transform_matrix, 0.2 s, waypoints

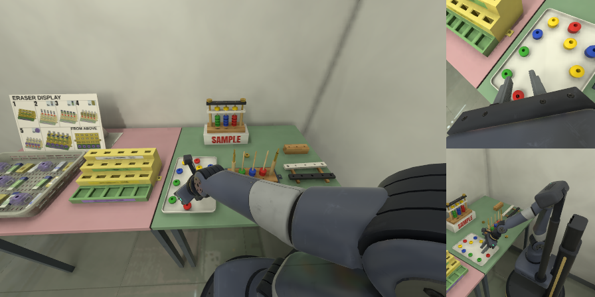R 350 283 63, 41 49 -77, 77 -64 0, 38. Base. Camera 25 151 539, 76 -3 -65, -3 -100 0
matrix: 0.489 0.770 0.409 0.350 0.591 -0.638 0.494 0.283 0.641 0.001 -0.767 0.063; gripper: 0.038
base: 0.000 0.000 0.000

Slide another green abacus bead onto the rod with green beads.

matrix: 0.407 0.847 0.342 0.343 0.648 -0.531 0.545 0.322 0.644 0.000 -0.765 0.063
